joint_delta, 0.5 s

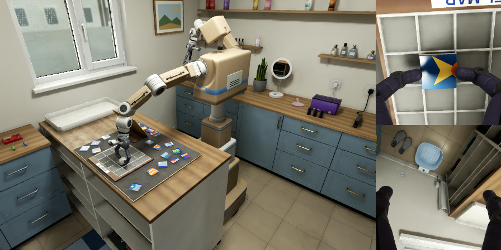R joints 130 17 -97 89 -84 25 51, 439 -134 1247, 27 11 -96, -39 92 0, 126, tips 0 -74 146, 0 74 147. L joints 61 92 -116 53 -36 20 -114, 96 807 886, 0 21 -98, 100 -1 0, 42, tips 0 30 131, 0 -29 131. Torso joints 596. Base. Camera -882 1332 1675, 59 -66 -47, -75 -67 0

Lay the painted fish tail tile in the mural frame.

L486492483503532504526485t500480490i500529483 B500500500
